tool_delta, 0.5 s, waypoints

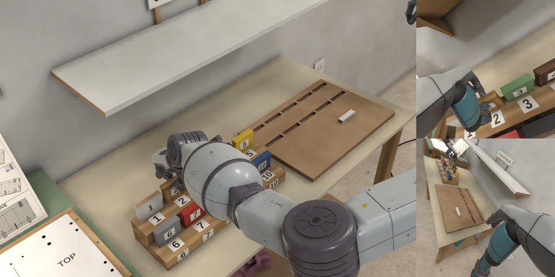R 739 743 1473, 0 100 0, -99 0 13, 119, tips 21 -14 152, 30 130 154, 6 130 155. L -164 929 910, -1 100 1, 71 1 -71, 3, tips 24 -41 132, 27 -74 135, 9 -56 79. Base. Camera 1824, -4 64 77, 100 7 0

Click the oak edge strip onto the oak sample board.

R500499500500500501500t500500500i500500500 L501500498500500501497t505478489i505522488m500500500 B501501500
